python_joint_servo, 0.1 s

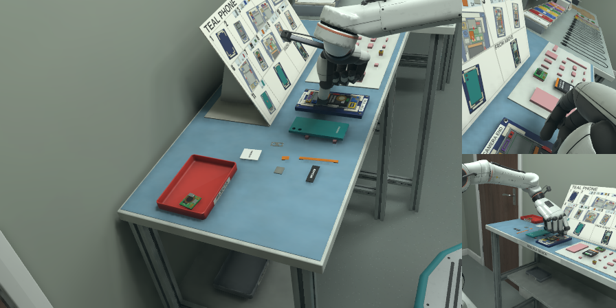R joints -11 6 94 -68 97 82, 602 -36 29, 18 1 -98, 0 -100 -1, 25, tips 23 34 155, 24 98 156, 9 62 105, -14 57 94, -30 55 84. Torso joints 281. Base. Camera 301 975 710, 41 -66 -63, -90 -41 -15
arm.servo_j([-0.196, 0.096, 1.645, -1.180, 1.694, 1.425])
arm.gripper.move(0.025)
arm.move_thumb(0.023, 0.034, 0.155)
arm.move_index(0.024, 0.098, 0.156)
arm.move_middle(0.009, 0.062, 0.105)
arm.move_ring(-0.014, 0.057, 0.094)
arm.move_little(-0.030, 0.055, 0.084)
torso.move(0.281)
base.move(0.000, 0.000, 0.000)

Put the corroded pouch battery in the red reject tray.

arm.servo_j([-0.201, 0.104, 1.656, -1.186, 1.689, 1.438])
arm.move_index(0.023, 0.098, 0.156)
arm.move_middle(0.009, 0.062, 0.104)
